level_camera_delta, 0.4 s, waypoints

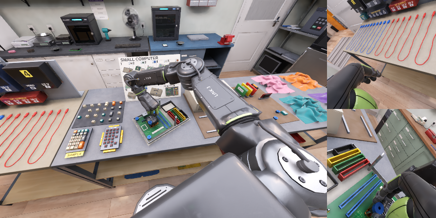R -59 492 414, 1 100 0, 78 0 -62, 13, tips 15 29 124, 25 57 126, 7 56 125, -10 42 56, -22 41 51. L -566 353 -11, 0 100 0, 89 0 -46, 96, tips 15 12 123, 21 -106 124, 4 -106 125, -13 -107 122, -28 -104 102. Base. Head -28 48. Camera 573, 0 74 67, 100 0 0

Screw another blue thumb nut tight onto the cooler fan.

R498500500501599501487t504518495i496489496m499491496r501499501l501499500 L500500501500500500500 B500500500 E502500
